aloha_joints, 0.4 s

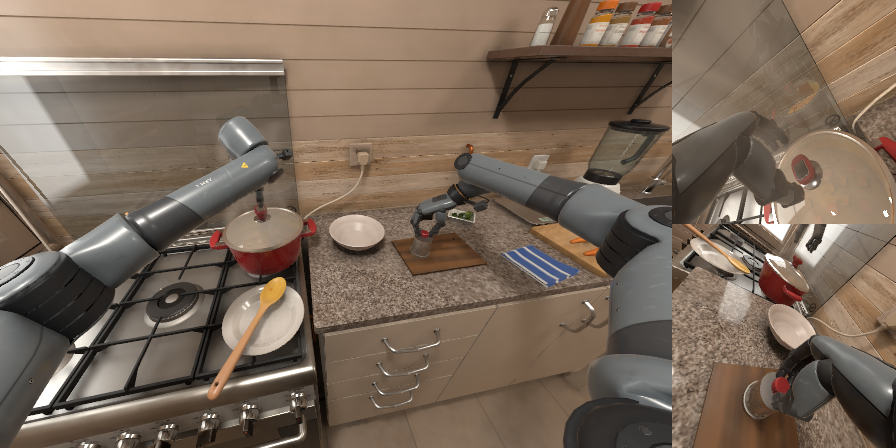R joints 72 82 -74 67 132 -66 -62, 622 -448 96, 0 0 -100, 58 82 0, 17, tips 16 29 123, 25 64 124, 6 61 123, -13 40 60. L joints 84 29 -59 68 44 -82 64, 761 46 226, 12 3 -99, -97 -19 -12, 62, tips 17 -7 124, 27 -86 125, 6 -86 125, -16 -86 121. Torso joints 646. Base. Head -15 34. Camera 136 -22 520, 80 -22 -56, -26 -97 0
[1.471, 0.511, -1.030, 1.189, 0.766, -1.431, 1.115, 0.65, 0.017, -0.007, 0.124, 0.027, -0.086, 0.125, 0.006, -0.086, 0.125, -0.016, -0.086, 0.121, 1.254, 1.425, -1.287, 1.175, 2.308, -1.153, -1.078, 0.17, 0.016, 0.029, 0.123, 0.025, 0.064, 0.124, 0.006, 0.061, 0.123, -0.013, 0.040, 0.060, 0.646, 0.000, 0.000, 0.000, -0.263, 0.595]

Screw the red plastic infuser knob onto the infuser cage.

[1.475, 0.504, -1.032, 1.179, 0.767, -1.429, 1.113, 0.65, 0.017, -0.007, 0.124, 0.027, -0.086, 0.125, 0.006, -0.086, 0.125, -0.016, -0.086, 0.121, 1.390, 1.646, -1.584, 1.647, 1.847, -0.663, -0.057, 0.01, 0.020, 0.058, 0.112, 0.024, 0.048, 0.118, 0.006, 0.049, 0.117, -0.013, 0.041, 0.057, 0.646, 0.000, 0.000, 0.000, -0.261, 0.595]
